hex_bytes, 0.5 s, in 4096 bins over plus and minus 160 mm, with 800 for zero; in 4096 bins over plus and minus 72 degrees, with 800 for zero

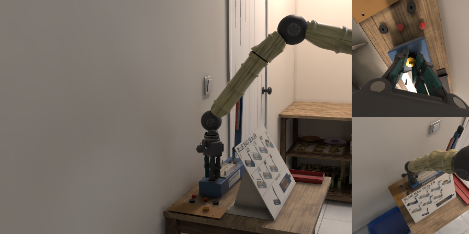R 136 598 1751, 1 100 0, -43 0 90, 20. Base. Camera 691, -1 19 98, 100 3 0

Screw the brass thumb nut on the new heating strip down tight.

7FD8057FF8057FD605BAD800800800
